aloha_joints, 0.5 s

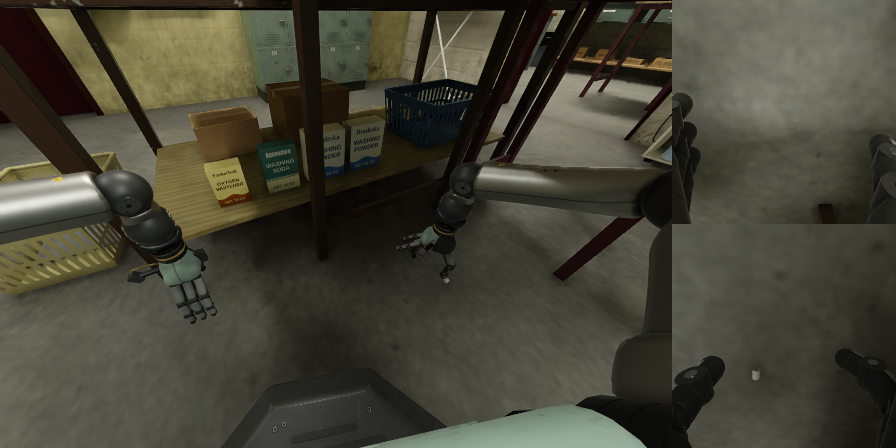R joints 107 56 -124 99 -68 6 97, 515 -369 185, 1 2 -100, 82 57 2, 84, tips 0 -55 145, 23 98 133, 0 47 146, -23 102 129. L joints 112 50 -119 110 -73 8 -17, 496 283 238, 1 0 -100, 97 26 1, 126, tips 0 76 145, 23 -74 147, 0 -74 147, -23 -74 147. Torso joints 31. Base. Camera 134 -13 762, 72 -12 -69, -16 -99 0
[1.947, 0.875, -2.075, 1.923, -1.282, 0.145, -0.301, 1.00, 0.000, 0.076, 0.145, 0.023, -0.074, 0.147, 0.000, -0.074, 0.147, -0.023, -0.074, 0.147, 1.868, 0.983, -2.158, 1.736, -1.189, 0.111, 1.685, 0.67, 0.000, -0.055, 0.145, 0.023, 0.098, 0.133, 0.000, 0.047, 0.146, -0.023, 0.102, 0.129, 0.031, 0.000, 0.000, 0.000]

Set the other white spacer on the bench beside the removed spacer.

[1.947, 0.875, -2.075, 1.923, -1.282, 0.145, -0.301, 1.00, 0.000, 0.076, 0.145, 0.023, -0.074, 0.147, 0.000, -0.074, 0.147, -0.023, -0.074, 0.147, 1.793, 1.030, -2.173, 1.588, -1.123, 0.104, 1.623, 0.38, 0.000, -0.040, 0.145, 0.023, 0.102, 0.129, 0.000, 0.024, 0.147, -0.023, 0.102, 0.129, 0.031, 0.000, 0.000, 0.000]
